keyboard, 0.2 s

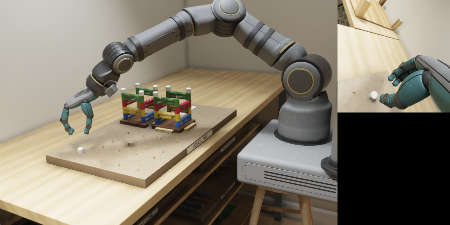R -251 339 938, -7 100 1, -100 -7 -2, 26, tips 12 20 105, 18 59 105, 4 58 105. Base. Camera 1230, -1 31 95, 100 5 0

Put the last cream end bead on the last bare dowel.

> a1 f24 e4 l2
